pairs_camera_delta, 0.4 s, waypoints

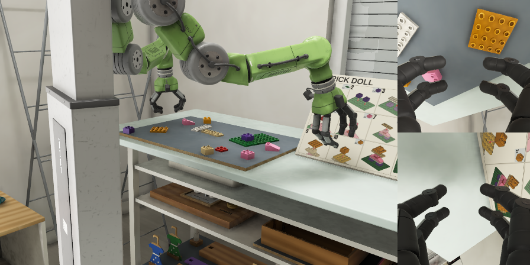R 391 12 1156, 36 86 36, 82 -48 32, 44, tips 18 -30 147, 18 30 146, -18 30 146, -18 -30 146. L -121 -83 1653, 6 91 40, -99 10 -9, 44, tips 18 30 130, 18 -29 130, -18 -30 130, -18 30 130. Base. Camera 416, 2 -97 -25

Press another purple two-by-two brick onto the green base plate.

R: position x=+0 y=+0 z=+0 grip=+1 thumb thumb_x=+0 thumb_y=+0 thumb_z=+0 index index_x=+0 index_y=+0 index_z=+0 middle middle_x=+0 middle_y=+0 middle_z=+0 ring ring_x=+0 ring_y=+0 ring_z=+0 | L: position x=-124 y=+31 z=-48 rotation rx=-9.5 ry=-6.6 rz=+2.1 grip=-1 thumb thumb_x=+0 thumb_y=+0 thumb_z=+0 index index_x=+0 index_y=+0 index_z=+0 middle middle_x=+0 middle_y=+0 middle_z=+0 ring ring_x=+0 ring_y=+0 ring_z=+0 | base forward=+0 left=+0 turn_left=+0.0
